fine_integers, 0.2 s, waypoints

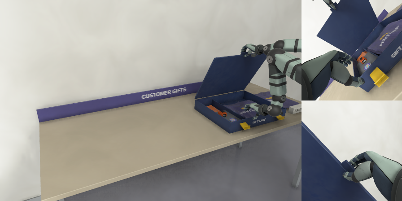R 776 3 469, 69 0 -72, 72 0 69, 21, tips 12 23 105, 18 56 105, 3 56 105, -11 56 102. L 475 172 163, 49 -5 -87, -87 7 -49, 58, tips 12 -4 104, 17 -75 106, 3 -74 106, -10 -75 102. Base. Camera -455 1254 813, 84 -36 -40, -40 -92 -1
77618,345,46901,17778,17750,7138,2091,1247,2274,10473,1776,5608,10525,317,5641,10524,-1093,5611,10226,47464,17210,16314,-18600,20201,-5377,5817,1237,-384,10433,1746,-7486,10558,307,-7436,10562,-1030,-7481,10213,0,0,0

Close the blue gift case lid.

78201,876,46921,17764,17736,7162,1973,1265,2363,10400,1772,5576,10518,315,5647,10522,-1038,5629,10197,47468,17166,16315,-18590,20202,-5365,5832,1245,-331,10440,1740,-7529,10554,311,-7388,10565,-1026,-7499,10213,-443,-386,-5
